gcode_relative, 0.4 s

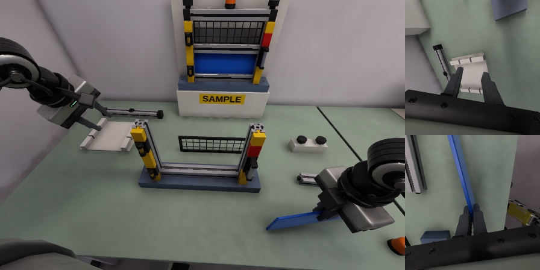R 319 -223 79, 0 0 -100, -92 -38 0, 6. L 377 391 193, 42 0 -91, -86 31 -40, 37. Base. Head 15 45. Camera 119 21 478, 68 18 -71, 26 -97 0

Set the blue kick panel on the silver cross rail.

T1 G91 G1 X2.1 Y13.5 Z44.6 A-0.2 B0.0 C-0.3 S0.0
